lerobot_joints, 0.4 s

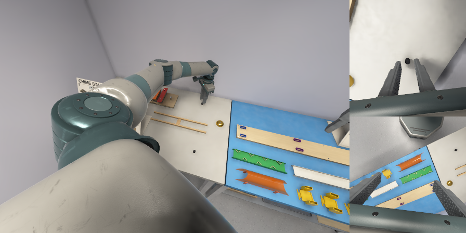R joints 112 31 -89 112 -68 95 -98, 511 -107 1268, 0 0 -100, 0 100 0, 128. L joints 61 41 -73 52 74 -74 -12, 702 477 827, 0 0 -100, 36 93 0, 32. Torso joints 831. Base. Head 51 52. Camera 104 59 1549, 38 47 -80, 78 -63 0
{"right_j1.pos": 111.7, "right_j2.pos": 31.4, "right_j3.pos": -88.6, "right_j4.pos": 111.8, "right_j5.pos": -68.2, "right_j6.pos": 94.7, "right_j7.pos": -98.5, "right_grip.pos": 100, "left_j1.pos": 60.9, "left_j2.pos": 41.0, "left_j3.pos": -73.1, "left_j4.pos": 51.6, "left_j5.pos": 74.2, "left_j6.pos": -74.4, "left_j7.pos": -11.6, "left_grip.pos": 25, "t1.pos": 831.5, "forward.pos": 0.0, "left.pos": 0.0, "turn_left.pos": 0.0, "pan.pos": 50.9, "tilt.pos": 52.5}

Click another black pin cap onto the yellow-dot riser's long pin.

{"right_j1.pos": 111.7, "right_j2.pos": 31.4, "right_j3.pos": -88.6, "right_j4.pos": 111.7, "right_j5.pos": -68.2, "right_j6.pos": 94.7, "right_j7.pos": -98.5, "right_grip.pos": 100, "left_j1.pos": 59.6, "left_j2.pos": 39.5, "left_j3.pos": -72.7, "left_j4.pos": 48.6, "left_j5.pos": 74.2, "left_j6.pos": -72.4, "left_j7.pos": -13.2, "left_grip.pos": 25, "t1.pos": 831.4, "forward.pos": 0.0, "left.pos": -0.1, "turn_left.pos": 0.0, "pan.pos": 50.9, "tilt.pos": 52.5}
